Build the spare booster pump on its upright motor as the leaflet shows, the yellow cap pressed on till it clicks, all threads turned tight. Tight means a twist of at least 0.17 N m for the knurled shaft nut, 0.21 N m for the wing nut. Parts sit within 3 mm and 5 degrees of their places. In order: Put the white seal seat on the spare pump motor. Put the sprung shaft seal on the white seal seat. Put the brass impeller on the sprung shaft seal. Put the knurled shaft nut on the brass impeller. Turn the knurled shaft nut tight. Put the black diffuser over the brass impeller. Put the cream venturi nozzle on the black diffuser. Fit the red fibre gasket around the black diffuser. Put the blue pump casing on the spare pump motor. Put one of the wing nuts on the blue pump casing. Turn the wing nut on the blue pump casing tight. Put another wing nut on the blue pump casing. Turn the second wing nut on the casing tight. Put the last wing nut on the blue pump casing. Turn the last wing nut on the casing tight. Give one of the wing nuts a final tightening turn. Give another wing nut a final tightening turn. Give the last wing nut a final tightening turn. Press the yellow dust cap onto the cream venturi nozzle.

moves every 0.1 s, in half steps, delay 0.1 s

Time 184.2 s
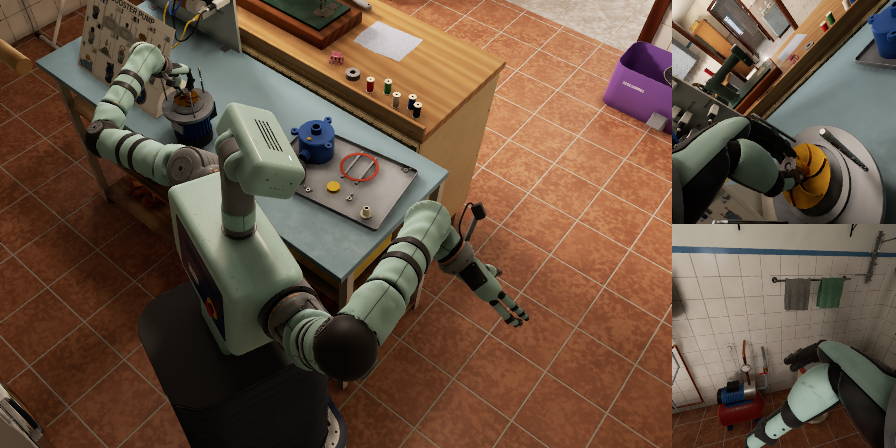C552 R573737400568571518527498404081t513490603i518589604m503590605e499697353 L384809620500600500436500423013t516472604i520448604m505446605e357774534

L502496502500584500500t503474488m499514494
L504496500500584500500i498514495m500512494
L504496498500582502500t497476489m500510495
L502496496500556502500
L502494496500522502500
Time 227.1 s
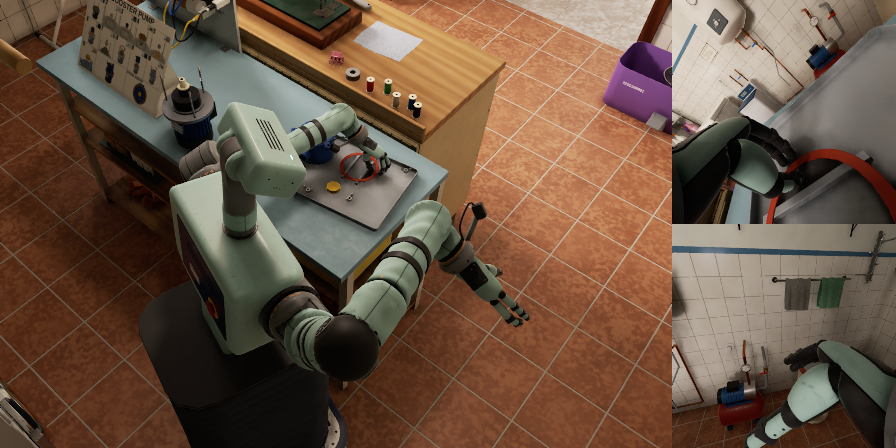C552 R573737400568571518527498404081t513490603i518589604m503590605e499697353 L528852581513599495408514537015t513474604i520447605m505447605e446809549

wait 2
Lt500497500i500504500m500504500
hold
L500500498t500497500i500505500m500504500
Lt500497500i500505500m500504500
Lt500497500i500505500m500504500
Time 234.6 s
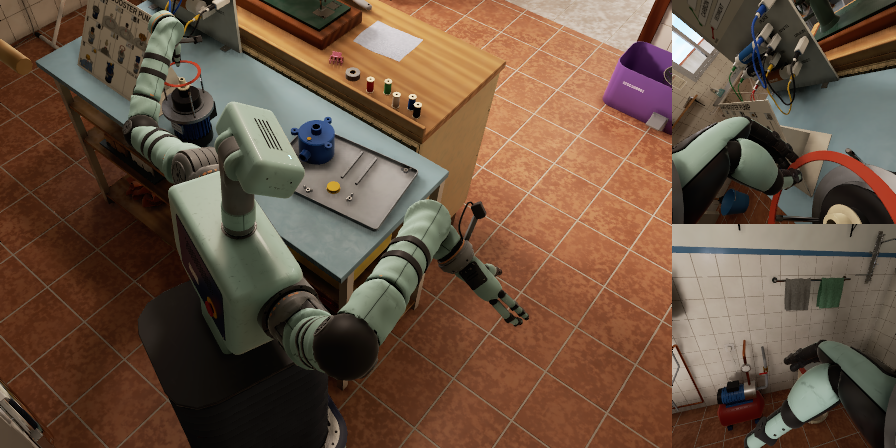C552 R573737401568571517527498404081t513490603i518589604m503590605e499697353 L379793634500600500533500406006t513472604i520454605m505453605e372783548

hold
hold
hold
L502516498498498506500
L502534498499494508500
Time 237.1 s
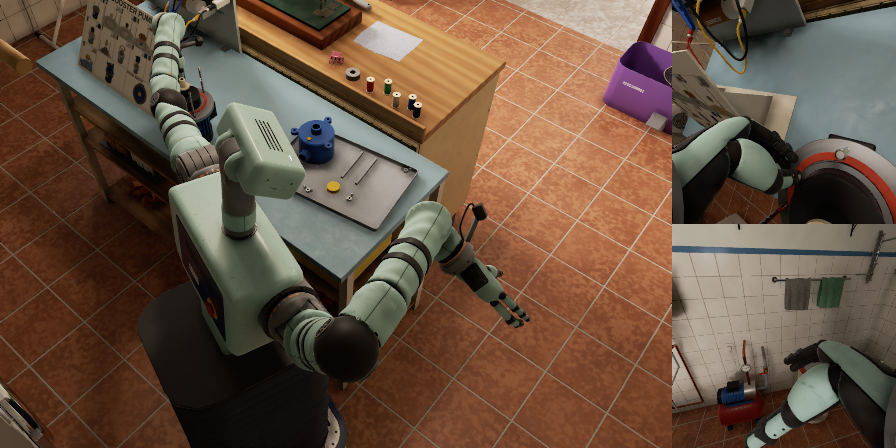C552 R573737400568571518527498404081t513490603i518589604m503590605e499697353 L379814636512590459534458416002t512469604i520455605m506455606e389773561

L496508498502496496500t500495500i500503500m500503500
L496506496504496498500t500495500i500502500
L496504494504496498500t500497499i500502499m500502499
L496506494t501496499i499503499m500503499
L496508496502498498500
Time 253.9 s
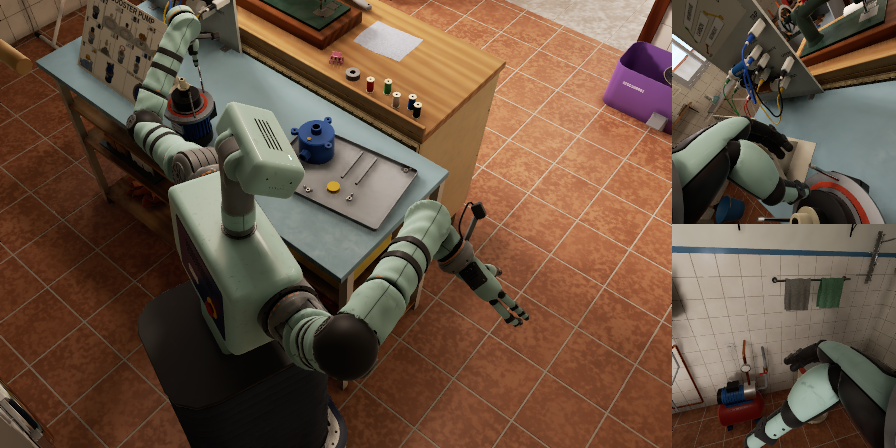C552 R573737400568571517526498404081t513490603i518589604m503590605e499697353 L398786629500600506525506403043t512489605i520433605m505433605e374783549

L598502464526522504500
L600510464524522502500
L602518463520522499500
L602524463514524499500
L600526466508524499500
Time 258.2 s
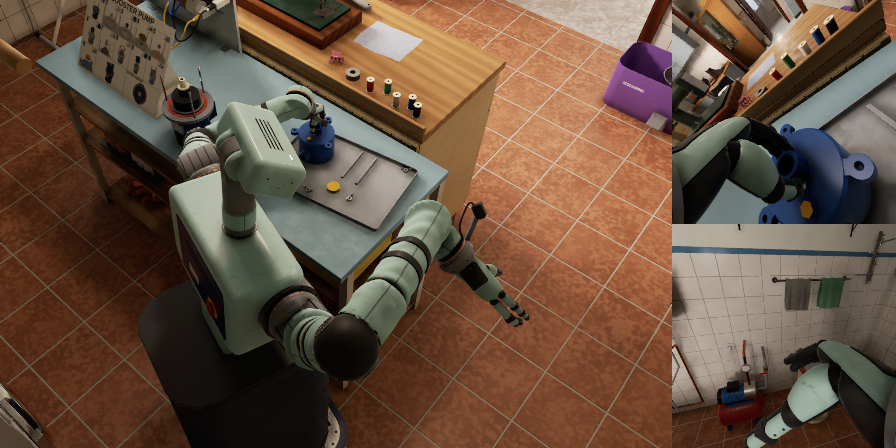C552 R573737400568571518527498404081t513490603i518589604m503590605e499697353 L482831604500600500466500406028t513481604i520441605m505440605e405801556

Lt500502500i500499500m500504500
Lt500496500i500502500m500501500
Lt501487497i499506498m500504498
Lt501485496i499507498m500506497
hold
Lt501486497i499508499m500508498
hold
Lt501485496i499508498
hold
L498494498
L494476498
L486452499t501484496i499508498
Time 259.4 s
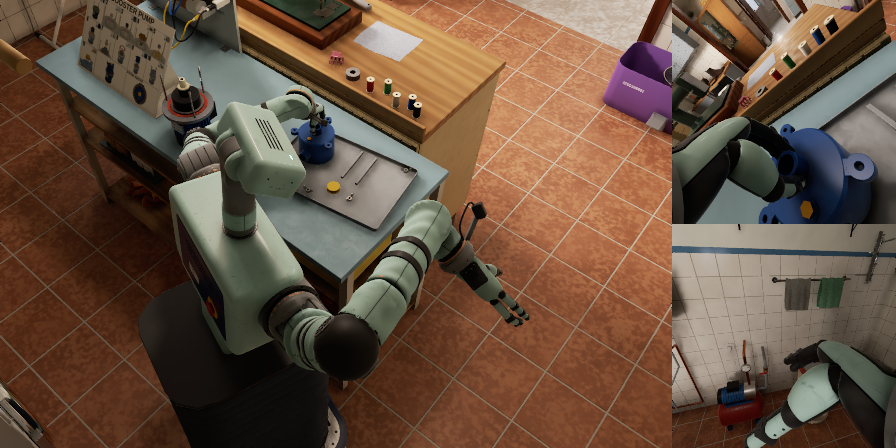C552 R573737400568571517527498404081t513490603i518589604m503590605e499697353 L482830604500600500466500406025t513480604i520443605m505442605e405801556

L466430502500502500500t501482495i499509498m500509497
L444416508t502480494i499510497m500510496e458464507
L428412509500504500500
L422414509i498511497
L421418511500502500500i498510497
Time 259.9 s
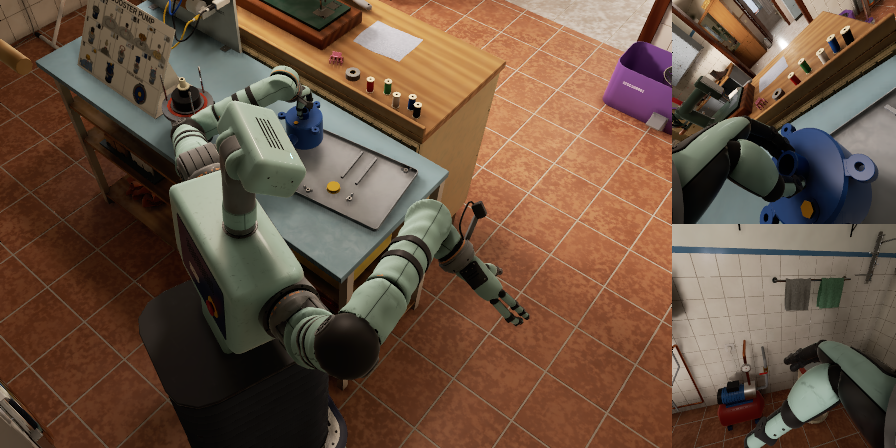C552 R573737401568571518527498404081t513490603i518589604m503590605e499697353 L468812607500600500464500407024t513479604i521443605m505442605e393791557

L419420511500502500500
L419424511500504502500
L417424511e465480488
L415424511500502502500e467486486
L415426511500504500500e469480488
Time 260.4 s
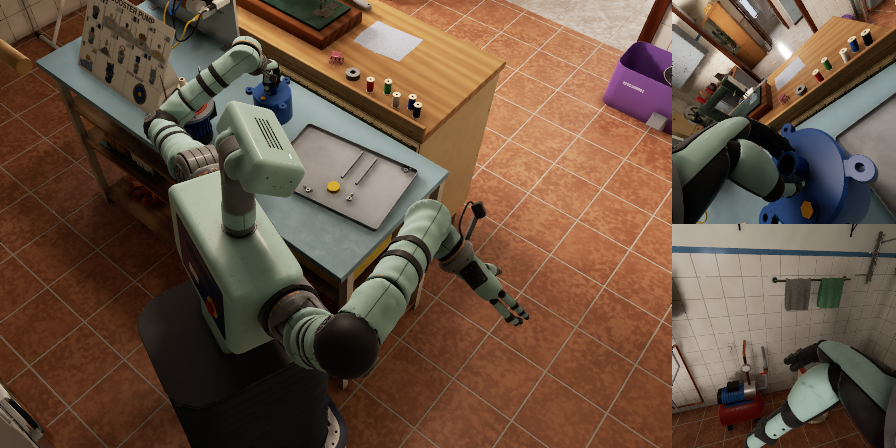C552 R573737401568571517527498404081t513490603i518589604m503590605e499697353 L446793610501600500461500408024t513480604i520443605m505442605e381784553

L413428512
L411430512500502502500
L411432512500504502500
L411432512
L409436512500502502500
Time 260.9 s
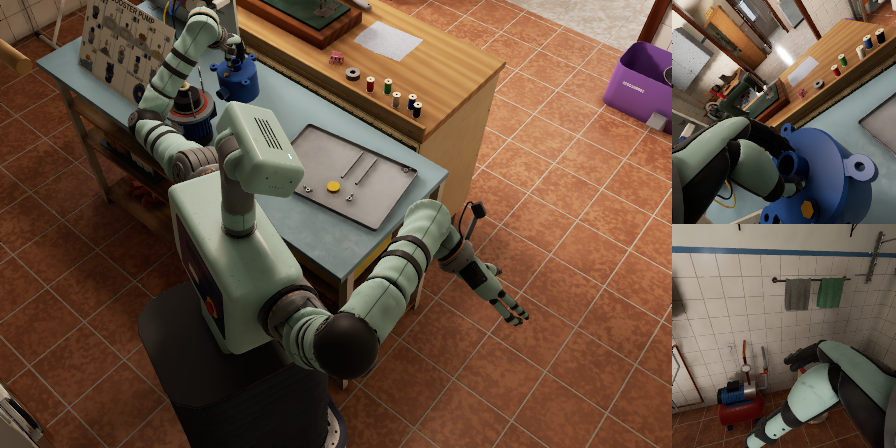C552 R573737401568571517527498404081t513490603i518589604m503590605e499697353 L421775614501600499458500409024t513480604i520443605m505442605e374778551

L405440512500504502500
L403444512
L403452512502502502500e498480502
L403476512502504502500
L409500512500504502500
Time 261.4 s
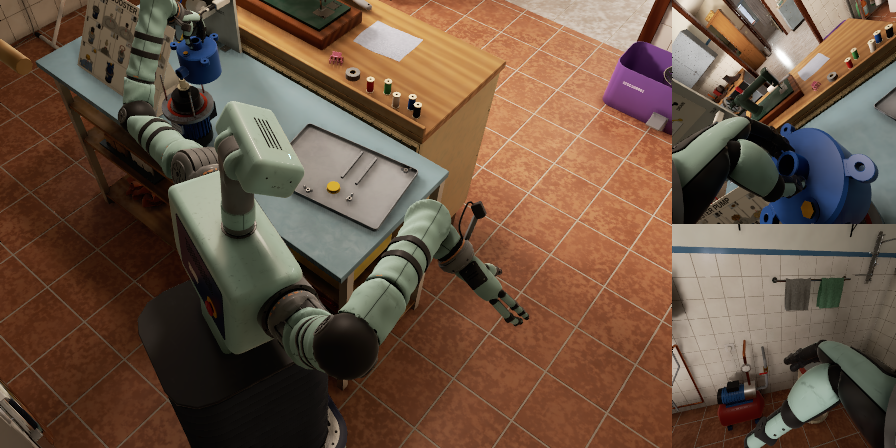C552 R573737401568571518527498404081t513490603i518589604m503590605e499697353 L395763618501600500455500411024t513480604i520443605m505442605e372772550

L440524506
L476538500
L494524498
L500502496
hold
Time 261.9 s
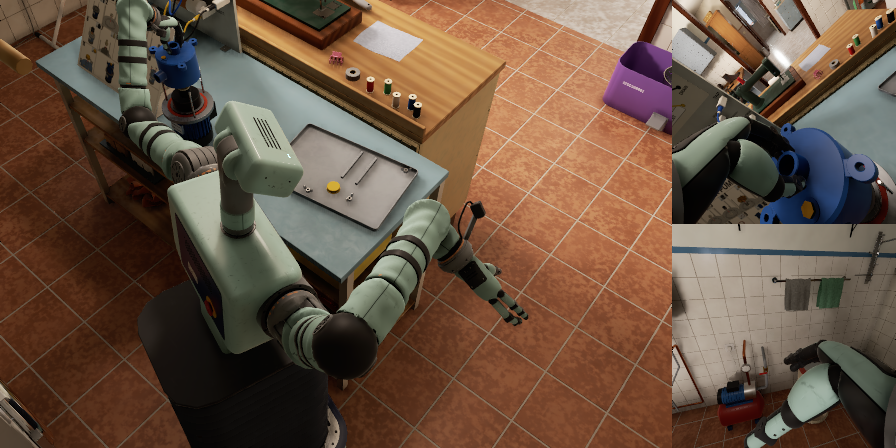C552 R573737401568571517527498404081t513490603i518589604m503590605e499697353 L384771620500600499454500411024t513480604i520443605m505442605e372777549

hold
hold
hold
hold
hold
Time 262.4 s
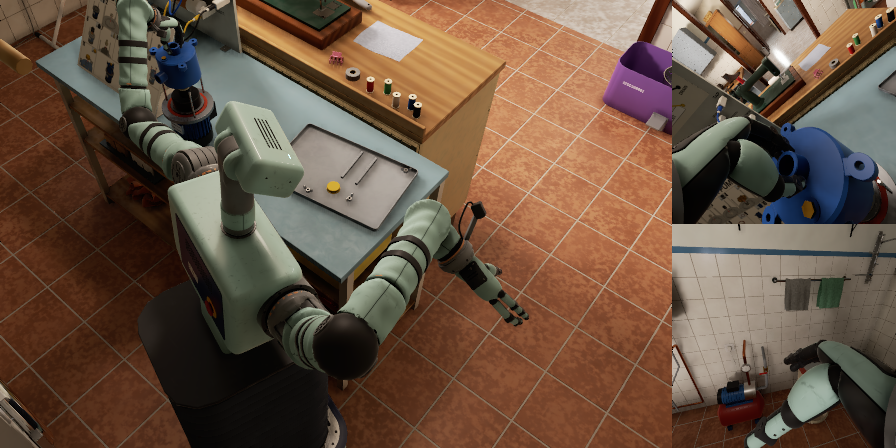C552 R573737401568571517527498404081t513490603i518589604m503590605e499697353 L384771620500600499454499411024t513480604i520443605m505442605e372777549

hold
L502498498498498498500
L504510502496496498500
L504526502496498498500
L502538498t501479493m500509497e512536495
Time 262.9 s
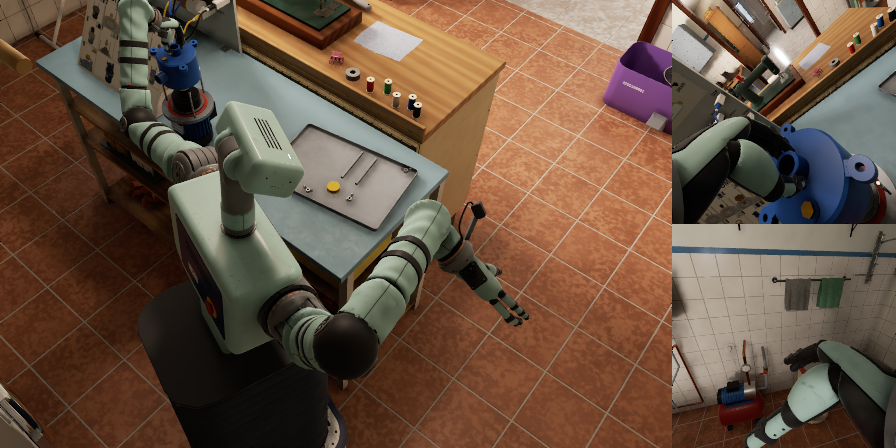C552 R573737401568571518527498404081t513490603i518589604m503590605e499697353 L384773621501600497456498410024t513480604i520443605m505442605e372779549

L500542496
L500542496
L500540496
L500534496
L500516496
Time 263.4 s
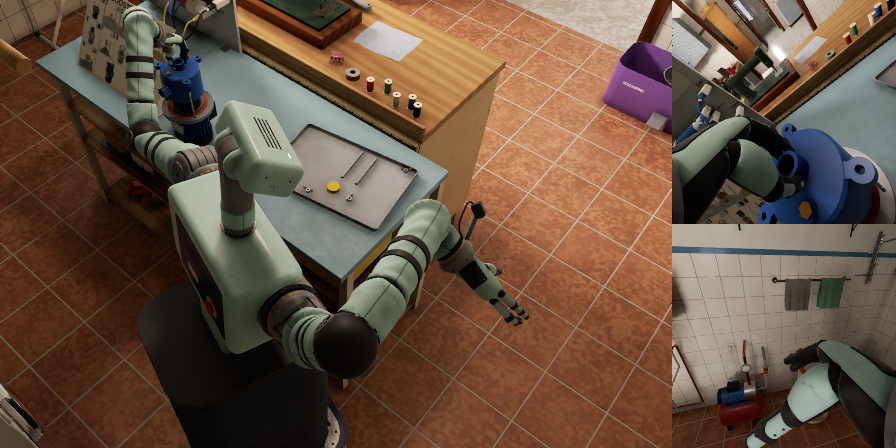C552 R573737401568571517527498404081t513490603i518589604m503590605e499697353 L384787621501600497455498411024t512479604i520443605m505442605e375789546

hold
L502492496
hold
L500492496
L500494496502500500500
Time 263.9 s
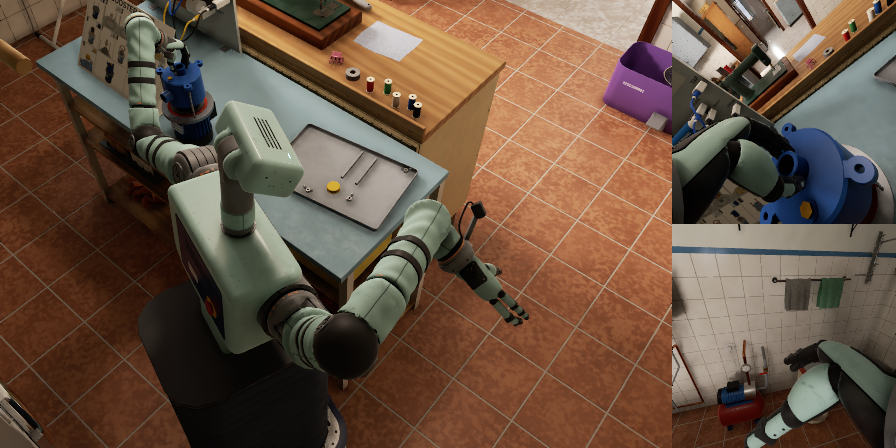C552 R573737401568571517527498404081t513490603i518589604m503590605e499697353 L384789621501600497455498410024t512479604i520443605m505442605e375790546

L500496496
L500496496502498500500
L500496496
L500496496
L500496496t503480493
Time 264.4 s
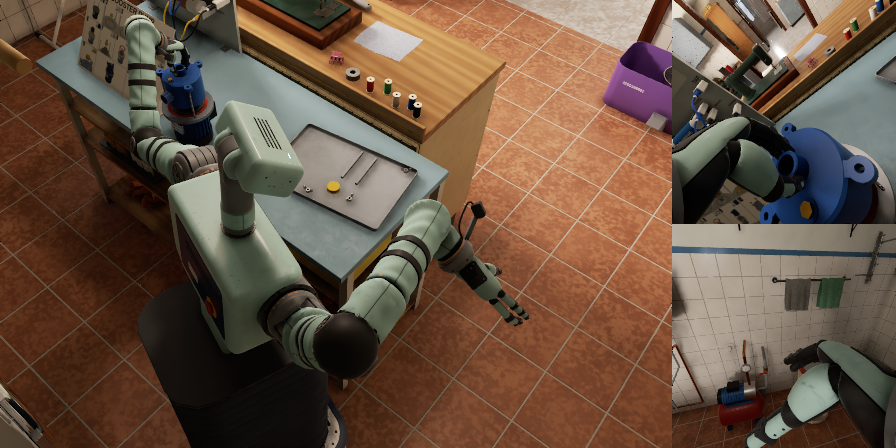C552 R573737401568571517527498404081t513490603i518589604m503590605e499697353 L384790620501600498456499410024t512479604i520443605m505442605e375791545

L500498496
L500498496
L502500496
L502502498
L500502498
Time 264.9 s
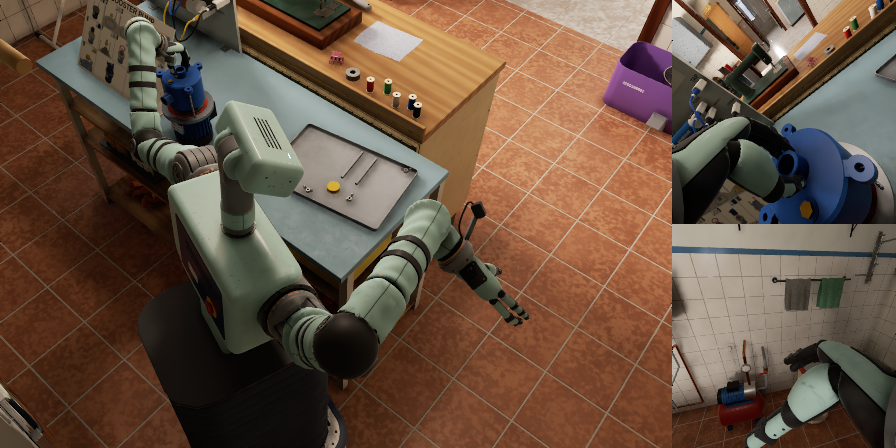C552 R573737401568571517527498404081t513490603i518589604m503590605e499697353 L384792620502600498456499410024t513479604i520443605m505442605e376793545

L500502496e508510501
L500504496
L500502496
L500500496
L500498496
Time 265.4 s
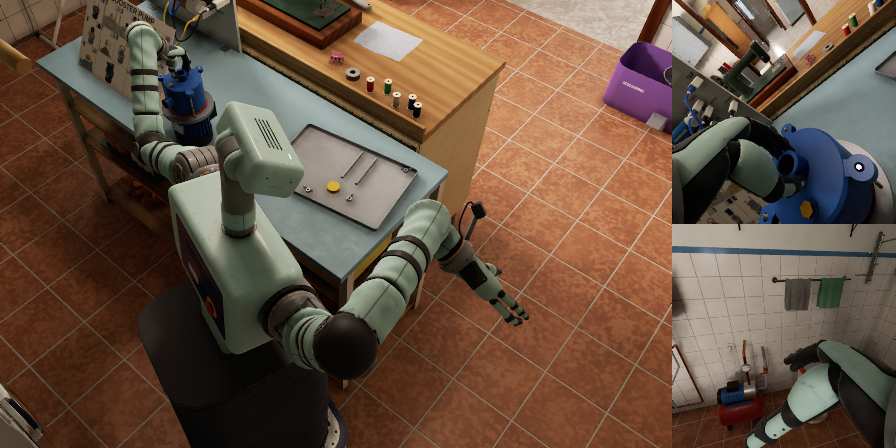C552 R573737401568571517527498404081t513490603i518589604m503590605e499697353 L384795621501600498456499410024t513479604i520443605m505442605e377795545

L500498496
L502498496
L502498496
L500498498
L500498498
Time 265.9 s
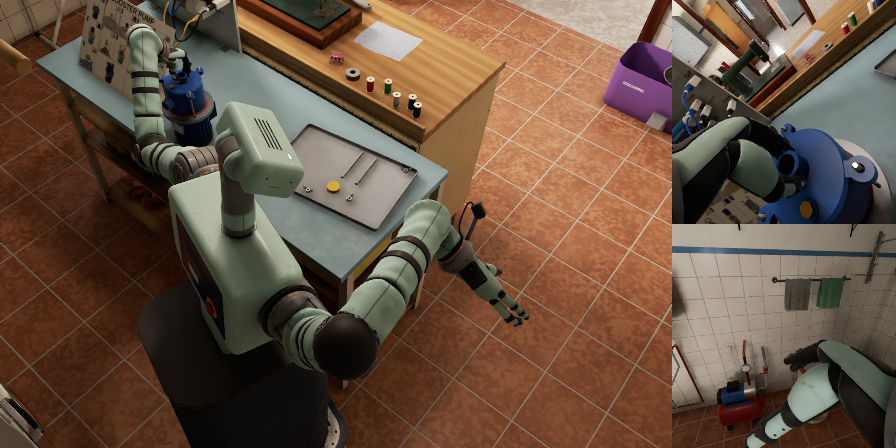C552 R573737401568571517527498404081t513490603i518589604m503590605e499697353 L384797620501600498456499410024t513479604i520443605m505442605e378796544

L500496496
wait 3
Lt502483495i499509498m500508497
Lt501493498i499504499m500504499
Lt500501500i500499500m500499500
Lt500501500m500499500
Lt500501500i500498500m500498500
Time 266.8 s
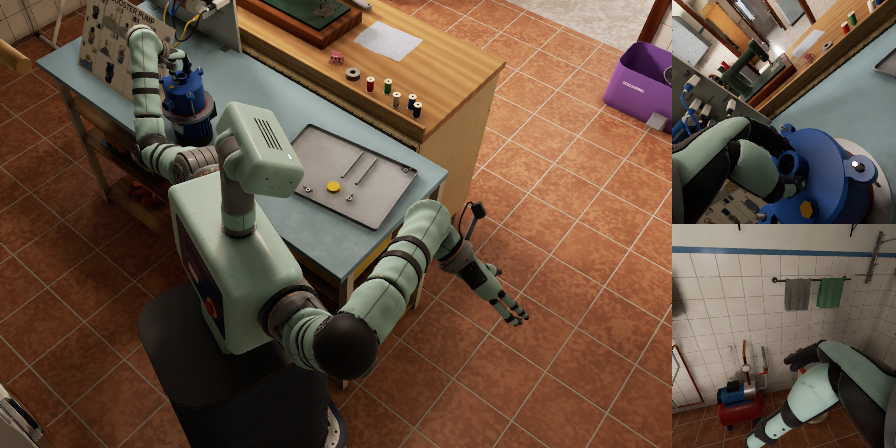C552 R573737400568571517527498404081t513490603i518589604m503590605e499697353 L384797620501600498456499410028t513481604i520441605m505440605e378796544

Lt500502500i500498500m500498500
Lt500505500i500496500m500496500
Lt500509500i500492500m500491500
Lt500507500m500493500
Lm500496500
hold
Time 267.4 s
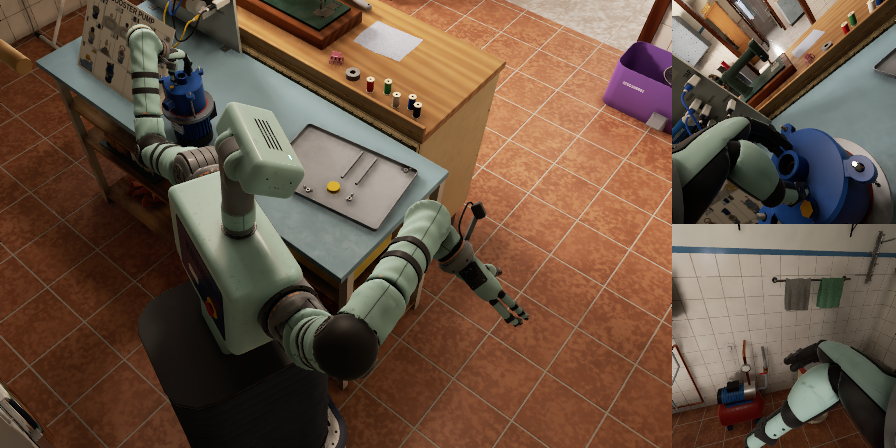C552 R573737400568571517527498404081t513490603i518589604m503590605e499697353 L384797620501600498456499410044t513489604i521433605m505432605e378796544

L504488496502502500500t500497500i499501500m500501500
L516468493506504502500t500491500i499504500m500503500
L537456488512506503500t500499500i500501500m500501500
L571470479520512505500t500492499i500504499m500505499
L595488474524516506500t500502500i500501500m500501500e531546490
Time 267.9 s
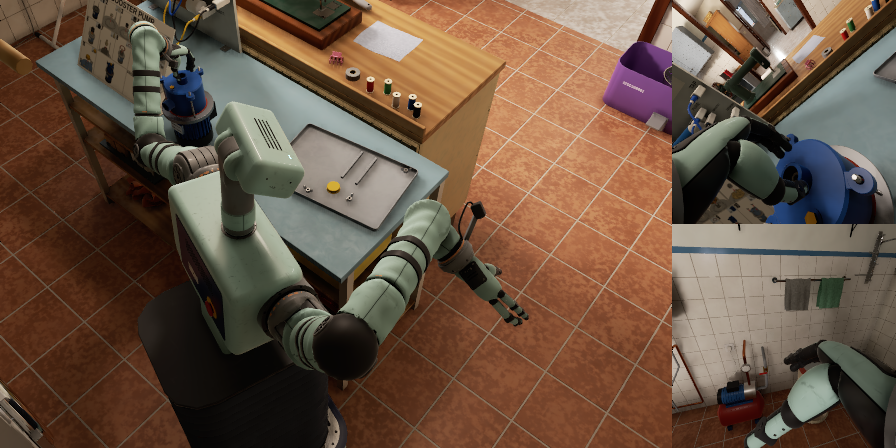C552 R573737400568571517527498404081t513490603i518589604m503590605e499697353 L390791619499600505453504412039t513485604i520434605m505433605e378798544

L605502473524518504500i500500501e543554489
L607510473522520501500i500499500e547554487
L605516473520520499500
L603518475518518497500
L603520475516518497500
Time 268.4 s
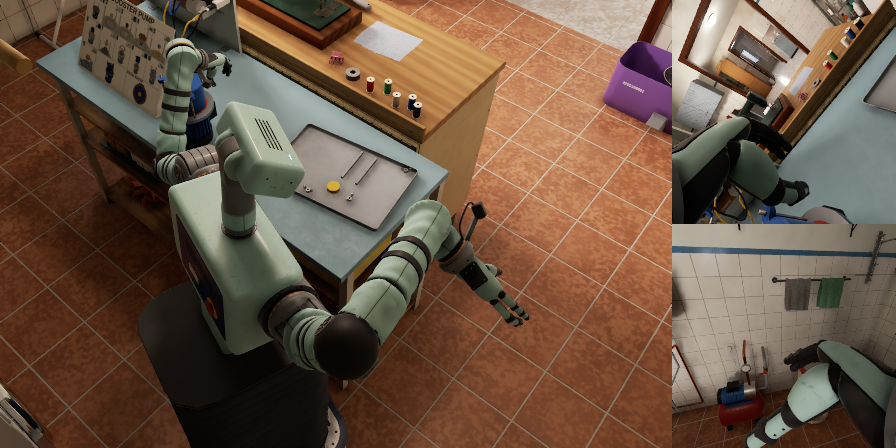C552 R573737400568571517527498404081t513490603i518589604m503590605e499697353 L419793613499596527438521424039t513486604i520435605m505435605e391812540

L603522473514520497500e557542484
L601522474510520495500e561538484
L599524476508520494500e557532482
L599526476508520494500e553528483
L599526476506518496500e553526483
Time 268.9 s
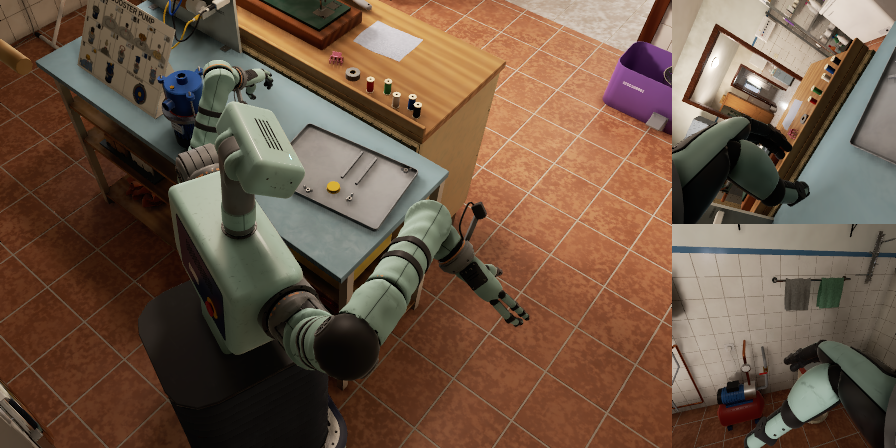C552 R573737400568571517527498404081t513490603i518589604m503590605e499697353 L448801607508593537427530439039t513486604i520435605m505435605e406822536

L599524478502518496500e553520487
L599526478500520494500e551514487
L597528478500518496500e549512489
L597528478498518498500e552508491
L597528478496518498500e552504495
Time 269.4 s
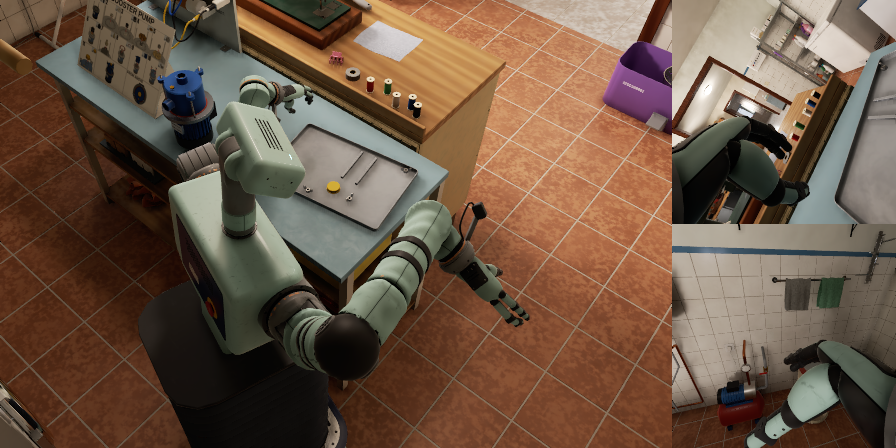C552 R573737400568571517527498404081t513490603i518589604m503590605e499697353 L476809602517592536418533453039t513486604i520435605m505435605e421825533

L597528478494518500500e550500499
L597530478492518503500e552496503
L597530480490518503500e554490505
L595532480490518505500e557486506
R498498498 L595532480490518507500e559482510
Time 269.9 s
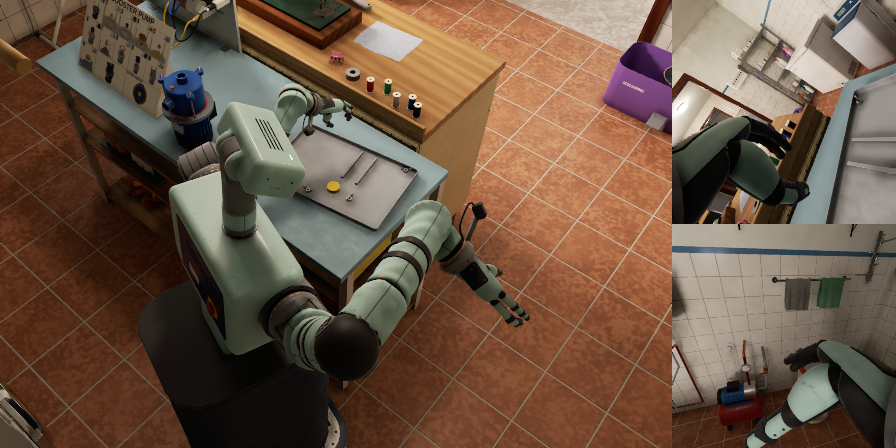C552 R573737400568571518527498404081t513490603i518589604m503590605e499697353 L504818596520594526411529465039t513486604i520435605m505435605e436823534

L597534482489518509500e563474512
L597534482487516511500e569466514
L597534480487516513500
L595536482487516515500
L593538484485516519500
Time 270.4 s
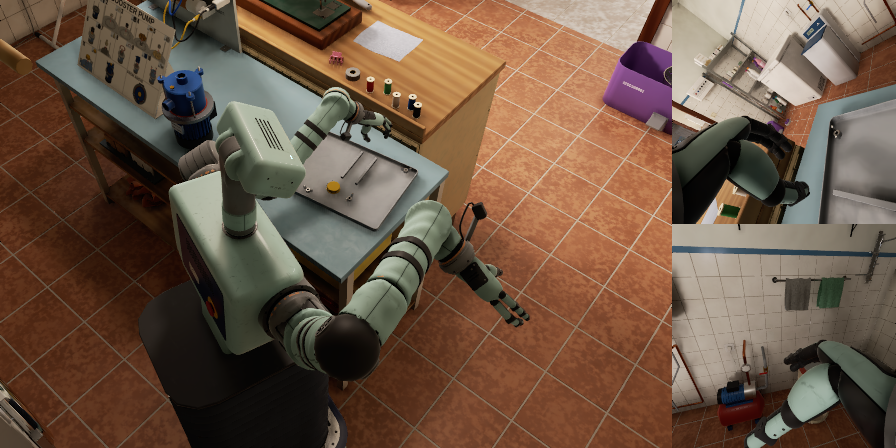C552 R573737400568571518527498404081t513490603i518589604m503590605e499697353 L532829591513599511403515479039t513486604i520435605m505435605e456813538

L581538485485514517500
L557536488489510515500
L532528494493506510500
L510514497
hold
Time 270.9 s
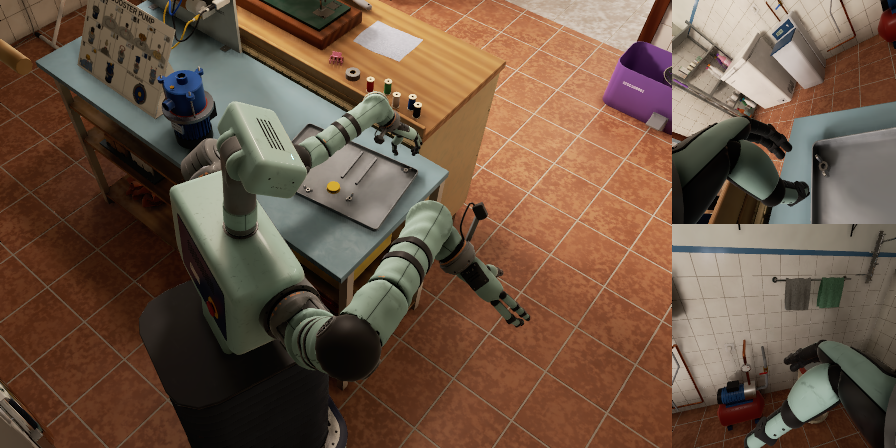C552 R573737400568571518527498404081t513490603i518589604m503590605e499697353 L549839587499600500401499488039t513486604i520435605m505435605e469799541

hold
hold
hold
hold
L496498502
hold
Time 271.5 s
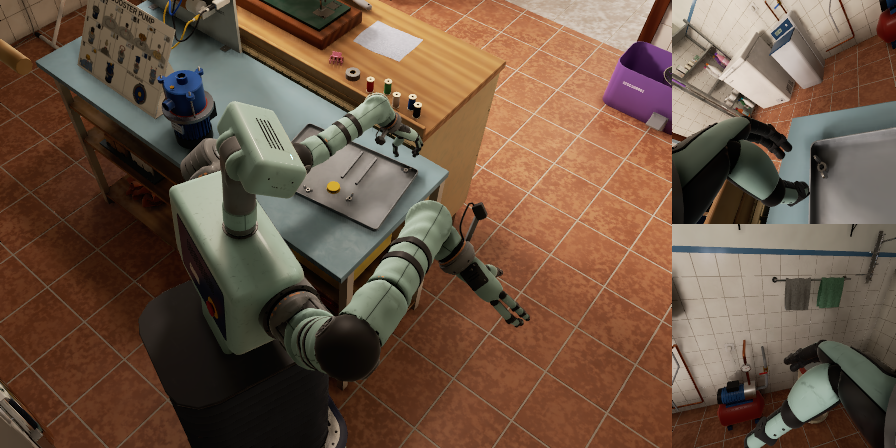C552 R573737400568571518527498404081t513490603i518589604m503590605e499697353 L549840588500600500401500488039t513486604i520435605m505435605e469800541

hold
hold
L494496500 B500500499
L490496503500498500500 B500500497
L486496507 B500501495
L483496509500496500500 B500501492
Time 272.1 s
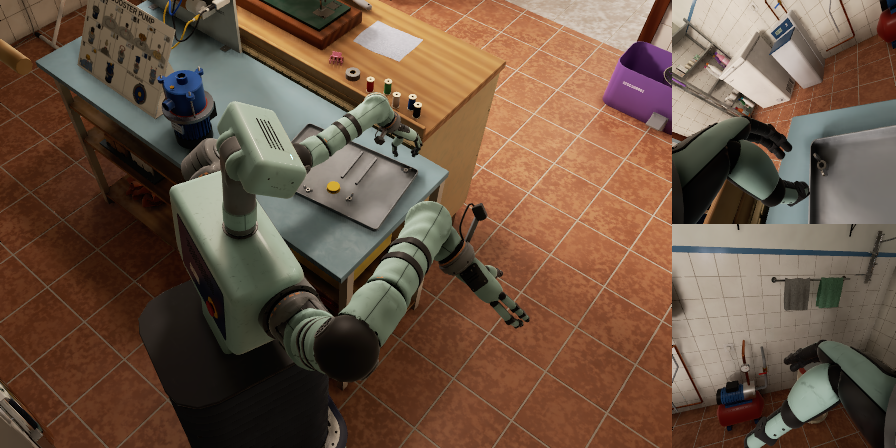C552 R573737399568571517526498403081t513490603i518589604m503590605e498697353 L548839588500600500401500488039t513486604i520435605m505435605e469800541

L477498512 B500501490
L473498514500496500500 B500502488
L471496518500494500500 B500502486
L465496520500492500500 B500502484
L463498520500492500500 B500502482
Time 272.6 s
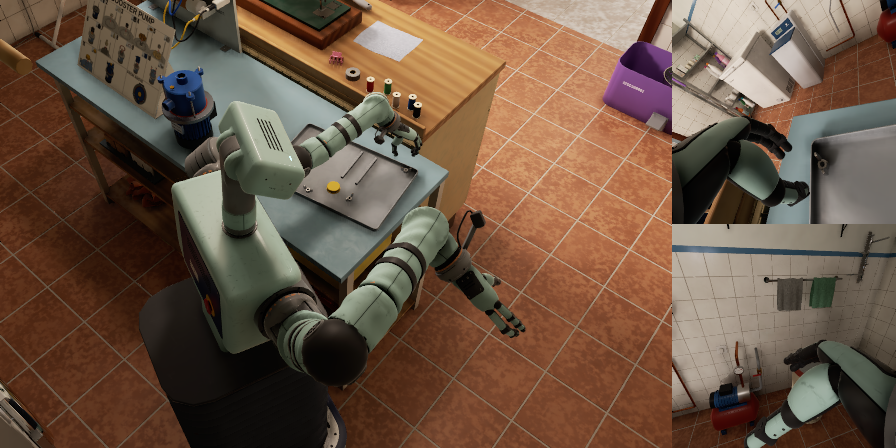C552 R570737394569571514521498402081t513490603i518589604m503590605e494697351 L548840588500600500401500487039t513486604i520435605m505435605e469804542

L461498522500492500500 B500503480
L457496523500492500500 B500503479
L453496525500492500500 B501502479
L454496527500492500500 B501503478
L456498527500492500500 B500503477
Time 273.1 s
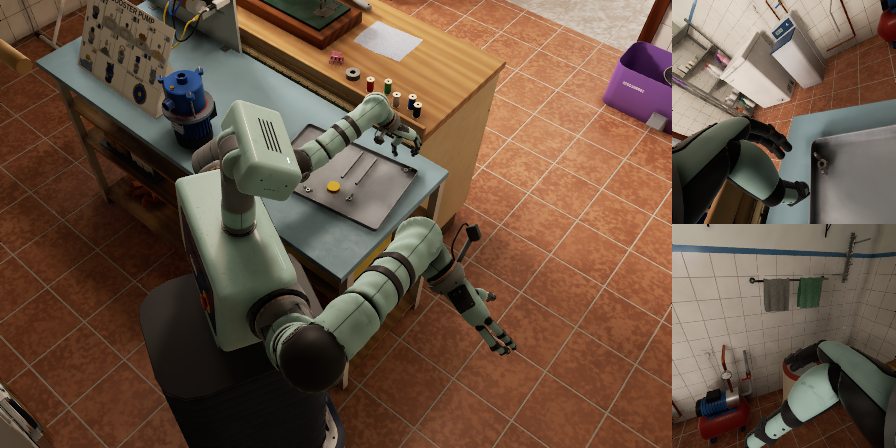C552 R566737385570571508513498401081t513490603i518589604m503590605e486697348 L548839588500600500401500488039t513486604i520435605m505435605e469809543

L454498527500490500500 B500503477
L452496527500490500500 B500503477
L454496527500492500500 B500503478
L455498525500492500500 B500503478
L457498525500492500500e480512501 B500502479
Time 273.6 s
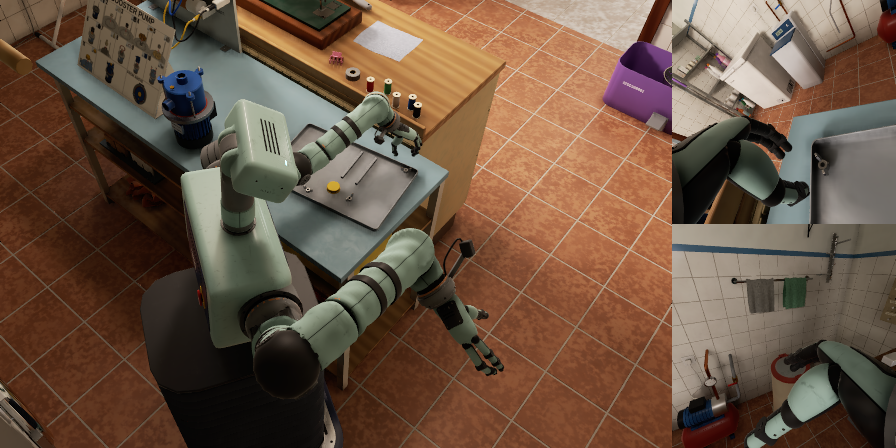C552 R560737376570571502504498400081t513490603i518589604m503590605e477697346 L548840588500600500401500488039t513486604i520435605m505435605e469813545

L459498523500492502500 B500502480
L463496520500492502500 B500503481
L465496520500492500500 B500502483
L467496518500494500500 B500502485
L471498514500496500500 B500502486
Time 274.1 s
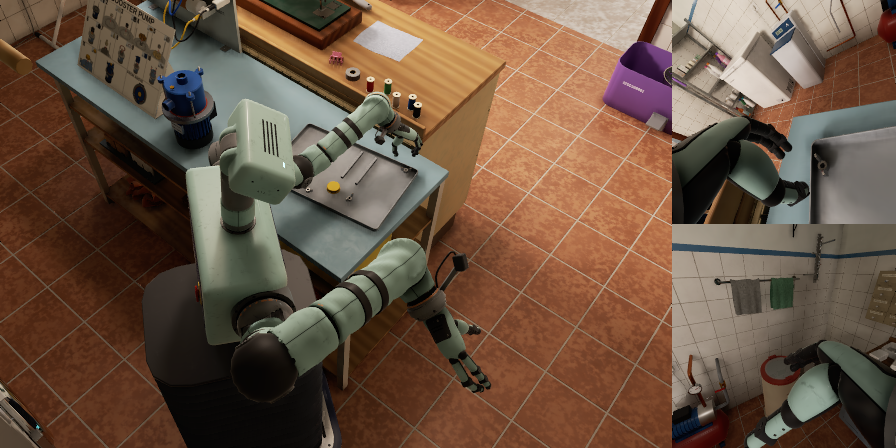C552 R554737369570571497497498400081t513490603i518589604m503590605e470697345 L548840588500600500401500487039t513486604i520435605m505435605e470815545

L477498513500496500500 B501501488
L481498511500496500500 B501501491
L486496507 B500501493
L492496504500498500500 B500501495
L494496500
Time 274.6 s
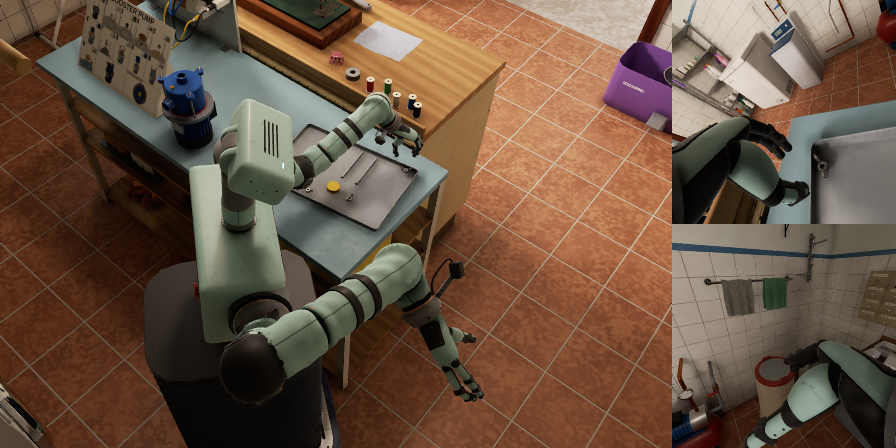C552 R552737366570571494494498400081t513490603i518589604m503590605e467697345 L549840588500600500401500488039t513486604i520435605m505435605e470816545

hold
hold
hold
L500498496500508500500t500497501i500503501m500503500
L500500496500518500500t500496500i500501500m500502499
L498500496500526500500t500498500i500501500m500502500
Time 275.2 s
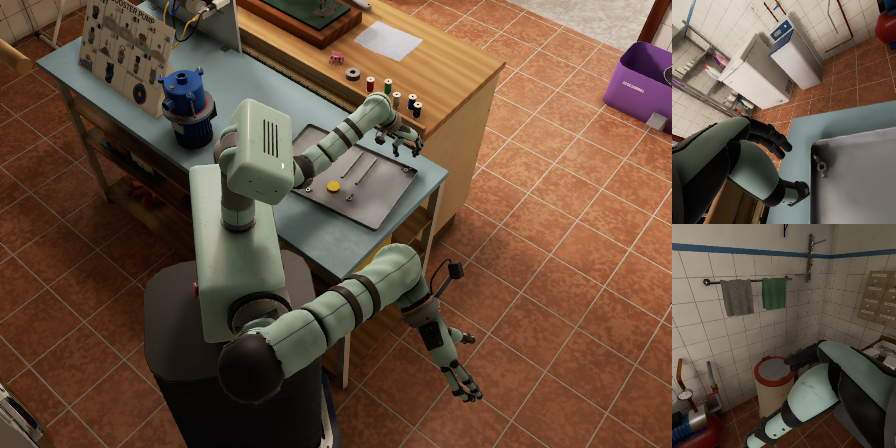C552 R552737366570571494494498400081t513490603i518589604m503590605e467697345 L549840587500600500400500492037t513485605i520436605m505436605e470816546

L500502494500530500500t500497500i500502500m500502500
L501504492500534498500t500495499i500503500m500503500
L499504492500534498500t500498500i500501500m500501500
L499504492500534500500t500502500
L499504490500534500500
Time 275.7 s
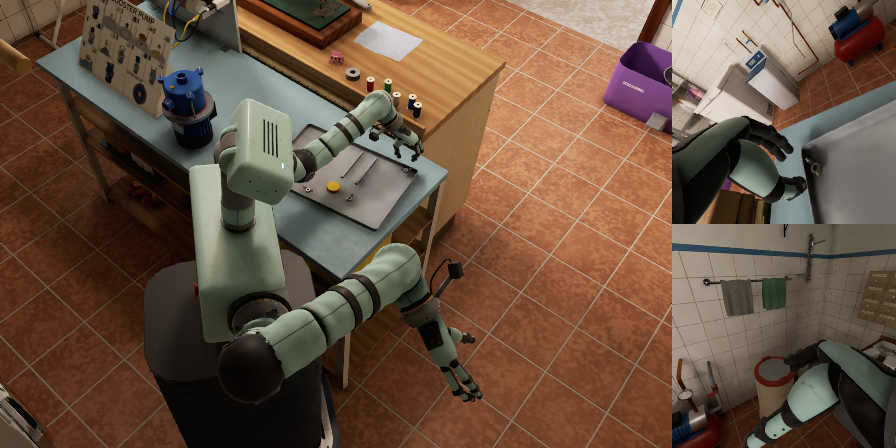C552 R552737366570571494494498400081t513490603i518589604m503590605e467697345 L549842586500600500403500523030t513481604i520439605m505439605e472812550

L499506492500534500500
L499508492500534500500
L499510492500530500500
L500512494500526500500
L500516496500518500500
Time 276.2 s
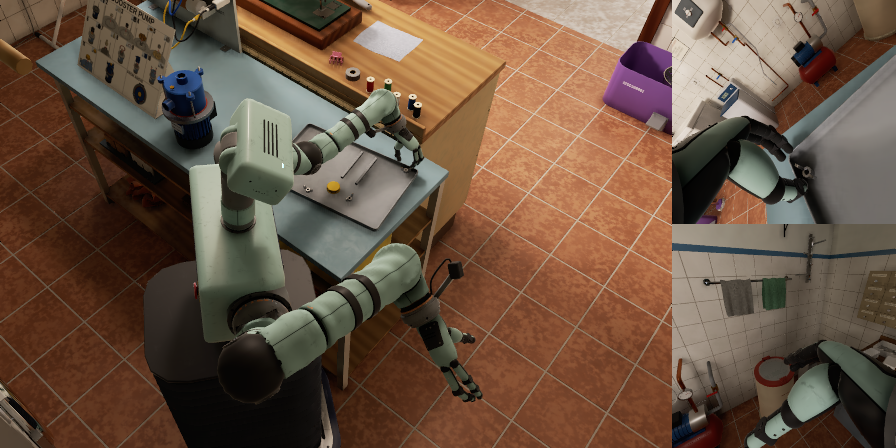C552 R552737366570571494494498400081t513490603i518589604m503590605e467697345 L550845584500600500414500552033t513483604i520438605m505438605e477807552

L500518496500510500500
L498520496
L498518498
L498510500
hold
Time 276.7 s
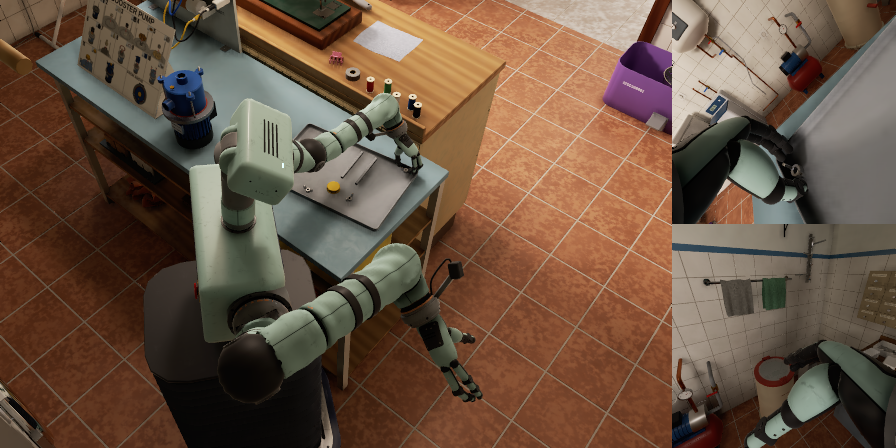C552 R552737366570571494494498400081t513490603i518589604m503590605e467697345 L550851583500600499418500558033t513483604i520438605m505438605e478806552

hold
L498496498t500497500i500502500m500503500
Lt500495500i500505500m500505500
hold
Lt500496500i500505500m500505500
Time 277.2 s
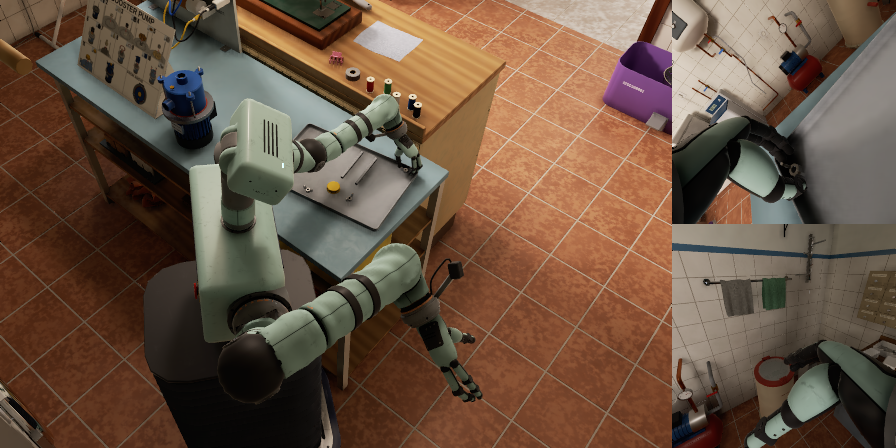C552 R552737366570571494494498400081t513490603i518589604m503590605e467697345 L550851583500600500418500557025t513480604i520442605m505442605e478806552

Lt500501500i500499500m500501500
Lt500496499i500502499m500502499
Lt500499500i500502500m500501500
L496496496i500501500
L496496494t500497500i500501500m500502500
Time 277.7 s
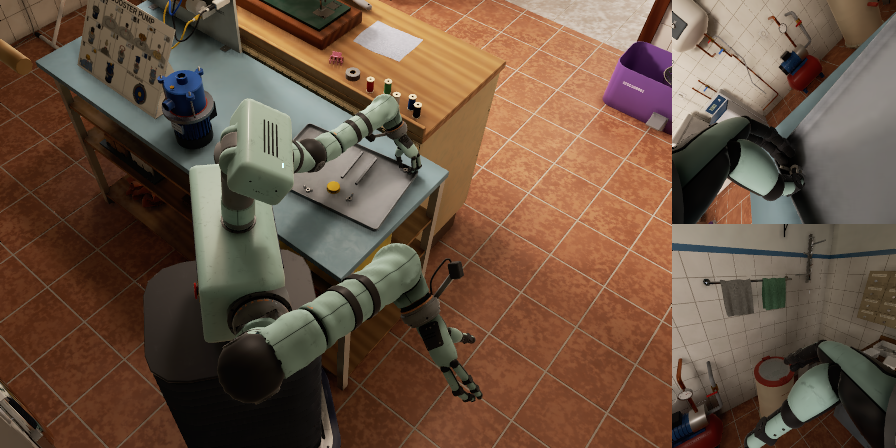C552 R552737366570571494494498400081t513490603i518589604m503590605e467697345 L550851583500600500418500557020t513477604i520445605m505445605e478806552

Li500503500m500504500
Lt500496500i500504500
L498496498t500497500
Li500501500
Li500501500
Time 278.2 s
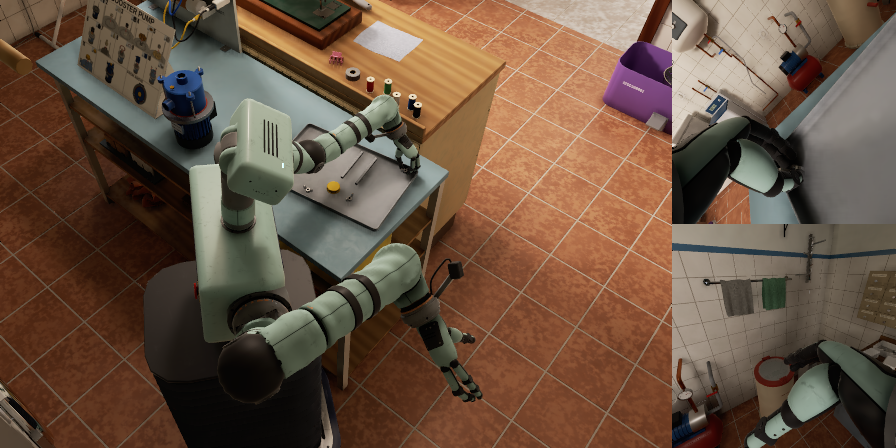C552 R552737366570571494494498400081t513490603i518589604m503590605e467697345 L550851583500600500418500557012t513473604i520448605m505449605e478807551

Lt500499500m500501500
Lt500496499i500502500m500503499
Lt500499500i500499500m500501500
Lt500496499i500502499m500502499
hold
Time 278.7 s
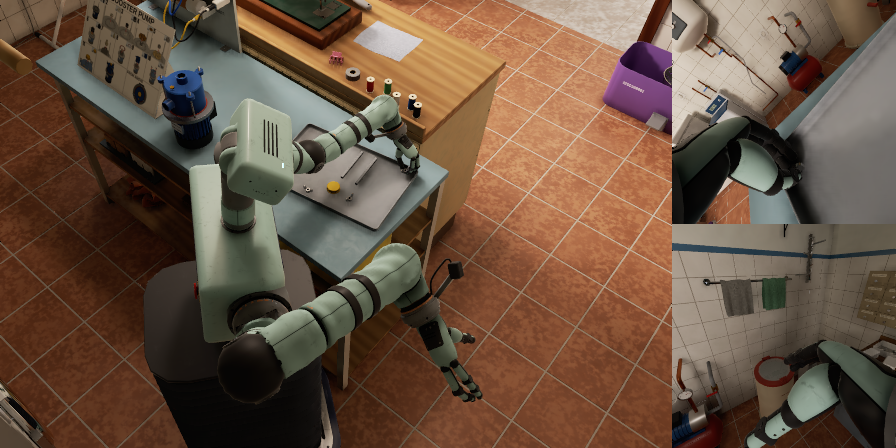C552 R552737366570571494494498400081t513490603i518589604m503590605e467697345 L550851583500600500418500557008t513471604i520449605m505451605e478807551

Lt500497499i500502500
hold
hold
hold
hold
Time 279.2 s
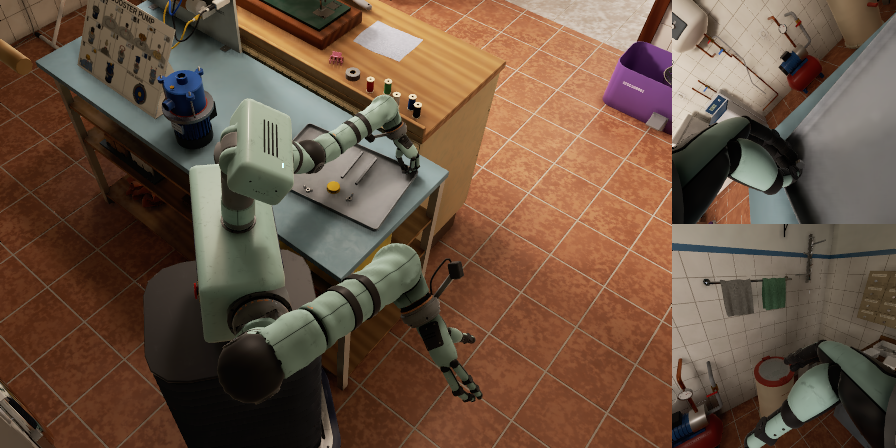C552 R552737366570571494494498400081t513490603i518589604m503590605e467697345 L550851583500600500418500557004t513468603i520451605m505452604e478807551

hold
Lt500501501m500499501
Li500499500
hold
Lt500504501i500498501m500498501
Lt500510501i500494501m500493501
Lt500512501i500493500m500493500
Lt500507500
hold
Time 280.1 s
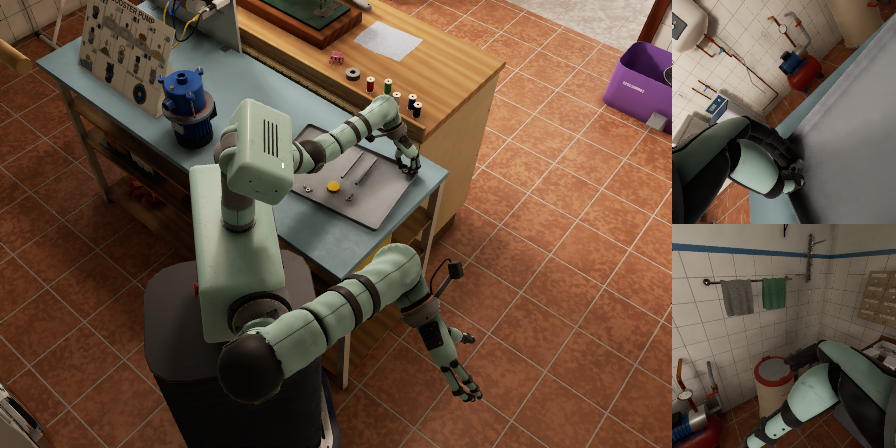C552 R552737366570571494494498400081t513490603i518589604m503590605e467697345 L550851583500600500418500557022t513479605i520444605m505444605e478807551

Lm500499500
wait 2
L500496498
hold
L498496498
hold
L498500498
L500506500
